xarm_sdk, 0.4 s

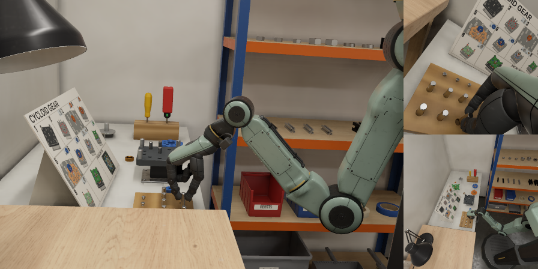R 318 428 59, 0 0 -100, 51 86 0, 0, tips 19 42 148, 22 68 150, 8 53 82, -13 49 73. Base. Camera -629 715 487, 91 -31 -26, -31 -95 7
arm.set_servo_cartesian([318.2, 428.3, 58.8, 180.0, -0.2, 149.5])
arm.set_gripper_position(0)
arm.move_thumb(19.5, 42.1, 148.3)
arm.move_index(21.7, 67.6, 150.4)
arm.move_middle(8.1, 52.6, 81.7)
arm.move_ring(-13.4, 48.6, 73.0)
base.move(0.0, 0.0, 0.0)

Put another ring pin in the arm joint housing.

arm.set_servo_cartesian([388.5, 446.4, 94.8, 180.2, 0.2, 142.9])
arm.move_thumb(21.5, 55.1, 144.3)
arm.move_index(23.8, 53.8, 145.6)
arm.move_middle(8.1, 52.7, 77.4)
arm.move_ring(-13.4, 49.9, 69.0)
base.move(0.1, 0.0, 0.0)
